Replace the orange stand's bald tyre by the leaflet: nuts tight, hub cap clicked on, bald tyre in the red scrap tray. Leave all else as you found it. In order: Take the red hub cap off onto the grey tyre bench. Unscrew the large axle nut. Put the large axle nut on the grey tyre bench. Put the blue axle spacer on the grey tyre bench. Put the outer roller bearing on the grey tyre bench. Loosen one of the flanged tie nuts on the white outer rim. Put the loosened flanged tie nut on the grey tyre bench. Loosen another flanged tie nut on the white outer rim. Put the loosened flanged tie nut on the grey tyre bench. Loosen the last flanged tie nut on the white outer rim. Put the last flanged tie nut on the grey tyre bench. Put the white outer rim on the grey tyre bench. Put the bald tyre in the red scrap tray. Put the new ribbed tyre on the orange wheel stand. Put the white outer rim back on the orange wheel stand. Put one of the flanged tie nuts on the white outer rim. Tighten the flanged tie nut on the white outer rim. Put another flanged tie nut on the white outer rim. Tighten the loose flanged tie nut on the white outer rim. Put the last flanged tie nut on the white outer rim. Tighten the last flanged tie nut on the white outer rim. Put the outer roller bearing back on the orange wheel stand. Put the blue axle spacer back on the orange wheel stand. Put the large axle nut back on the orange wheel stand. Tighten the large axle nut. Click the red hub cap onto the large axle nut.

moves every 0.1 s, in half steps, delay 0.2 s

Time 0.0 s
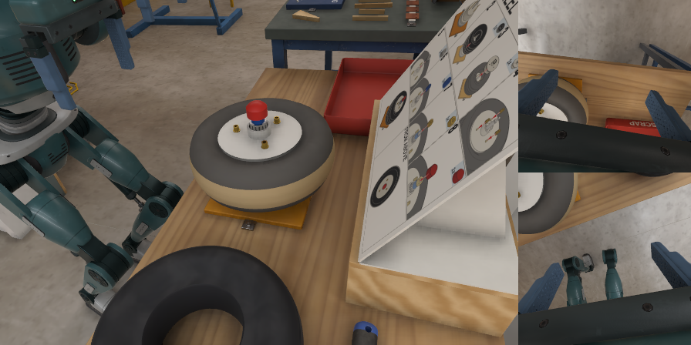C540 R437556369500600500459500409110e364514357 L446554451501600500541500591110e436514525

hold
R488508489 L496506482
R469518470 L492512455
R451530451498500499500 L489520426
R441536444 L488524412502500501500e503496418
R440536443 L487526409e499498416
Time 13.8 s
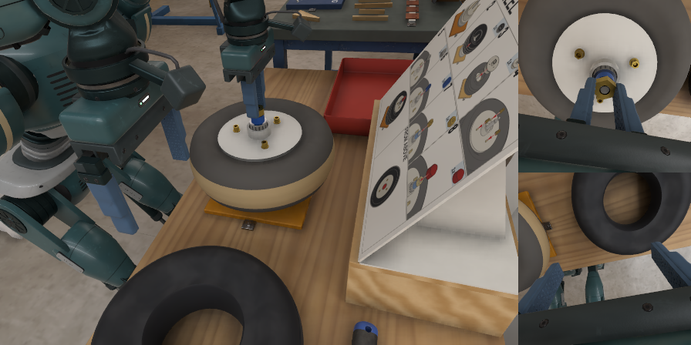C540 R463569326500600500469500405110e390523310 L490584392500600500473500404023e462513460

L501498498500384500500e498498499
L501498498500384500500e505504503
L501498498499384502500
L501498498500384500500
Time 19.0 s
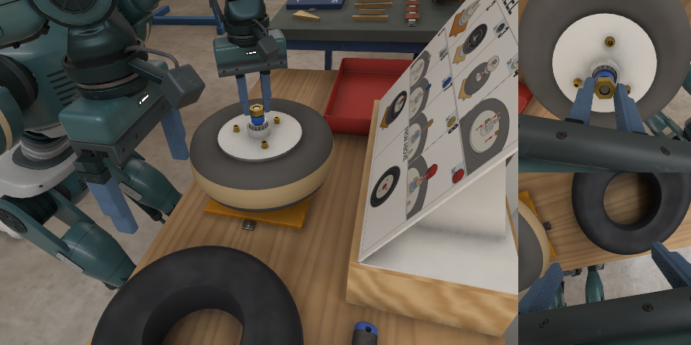C540 R463569326500600500469500405110e390523310 L490584393500600500403500476025e474527466

L501500498500384500500
L503500499500384500500
L503500499500384500500
L503500499500382500500
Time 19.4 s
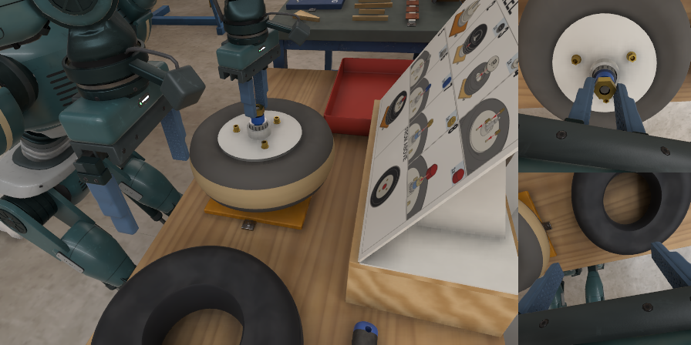C540 R463569326500600500469500405110e390523310 L490584392500600500453500412025e470522465

L503500499500382500500
L503500499500384500500e474472489
L503500499500384500500
L503498499501384498500
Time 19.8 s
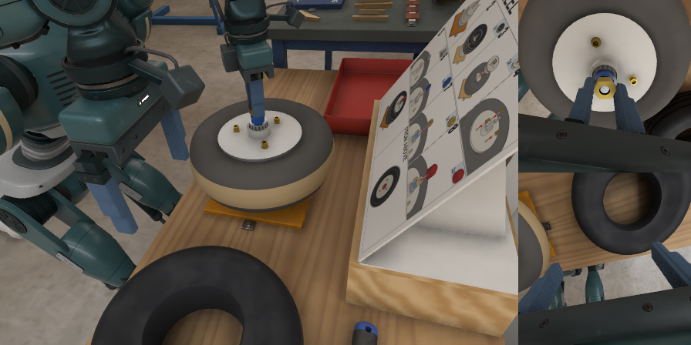C540 R463569326500600500469500405110e390523310 L490584392500600499544499410025e466517463

L503498499500392500510
L502498501500430500500
L500500500502478501500
L498500499500520500500
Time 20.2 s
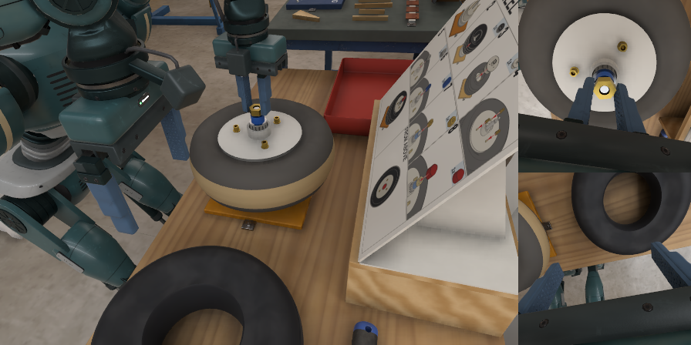C540 R463569326500600500469500405110e390523310 L490583392500600499594499467035e461512460

L500502500500548500500
L499500502500578500500
L500500500501602498500
L500500500501614498500
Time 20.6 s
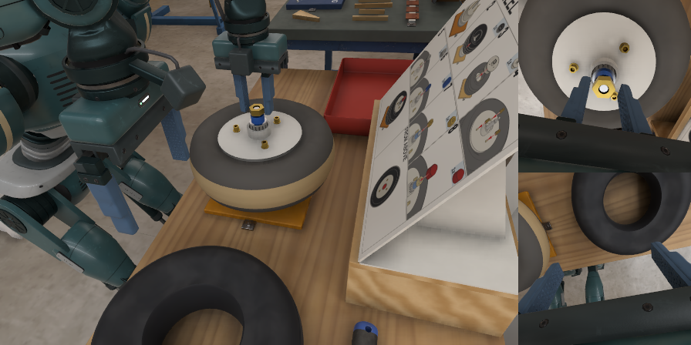C540 R463569326500600500469500405110e390523310 L490584392500600499587500450035e463514461

L500502500500618500500
L500502500500616500500e519520510
L500500500500616500500
L498500499500616500500
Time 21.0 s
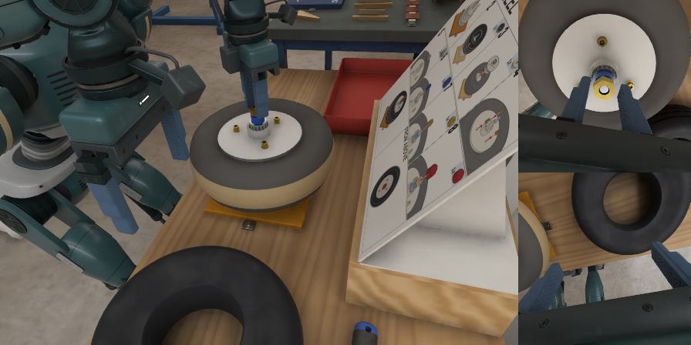C540 R463569326500600500469500405110e390523310 L490584392500600500533500406035e467518463

L500500500500616500500
L502500501498616499500
L500500500500616500500
L500502500500616500500e510518503
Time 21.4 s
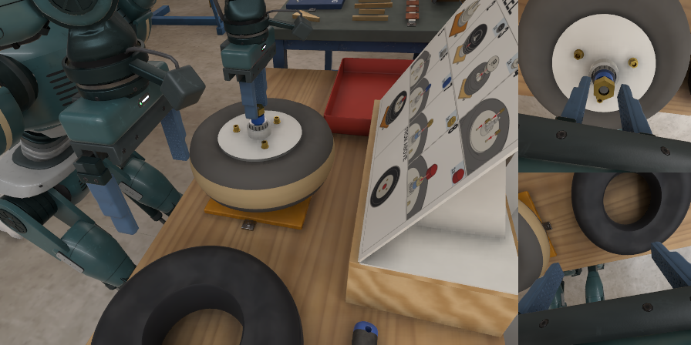C540 R463569326500600500469500405110e390523310 L490583392500600500444500417035e472524465

L500500500500616500500
L500500500500616500500
L500500500500618500500
L500502500500618500500
